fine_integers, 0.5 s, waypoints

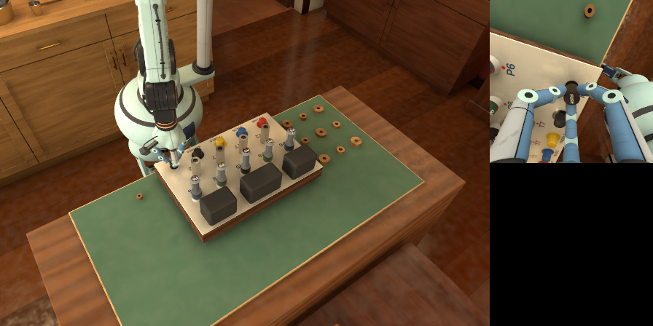R 279 -117 103, 0 0 -100, -98 21 0, 19, tips 0 -17 145, 16 9 146, -16 8 146. Base. Camera 1017 -381 999, -52 38 -77, 56 83 3
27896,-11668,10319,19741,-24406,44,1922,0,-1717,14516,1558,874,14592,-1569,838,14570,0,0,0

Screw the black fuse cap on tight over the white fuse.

27890,-11665,10320,19714,-24427,51,2665,0,-2051,14551,1908,993,14607,-1891,1051,14594,3,-7,-1
